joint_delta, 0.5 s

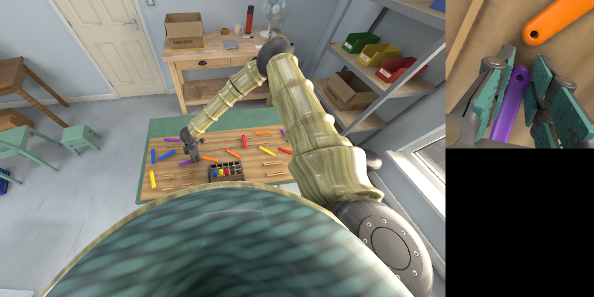R joints 97 14 45 106 -95 -47 -8, 610 26 36, 0 0 -100, -99 -16 0, 21. Torso joints 833. Base. Head -15 57. Camera 119 -19 848, 53 -14 -83, -26 -97 0

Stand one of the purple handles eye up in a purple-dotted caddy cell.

R522566543506682437469479 T503 B500500500
